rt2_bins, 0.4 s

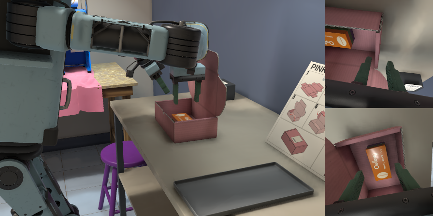R 486 -48 130, 1 7 -100, -100 5 0, 65. L 474 129 121, 51 -10 -85, 19 98 0, 32. Base. Camera 33 -1086 494, 31 89 -33, 94 -34 -1

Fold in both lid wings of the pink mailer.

0 123 61 158 175 129 120 140 143 144 156 124 134 41 175 128 128 128
